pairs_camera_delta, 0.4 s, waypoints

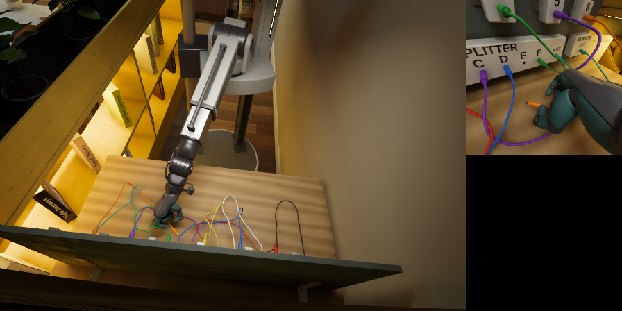R -228 262 865, 20 86 47, -82 41 -39, 7, tips 17 29 104, 18 67 105, 6 36 86, -9 31 78, -18 32 71. Base. Camera 899, 9 -58 -81

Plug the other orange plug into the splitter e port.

position x=+4 y=+16 z=+4 rotation rx=+0.5 ry=-5.3 rz=-7.5 grip=+1 thumb thumb_x=+0 thumb_y=-1 thumb_z=+0 index index_x=+0 index_y=+0 index_z=+0 ring ring_x=-1 ring_y=+0 ring_z=-1 little little_x=+1 little_y=+0 little_z=+1 | base forward=+0 left=+0 turn_left=+0.0
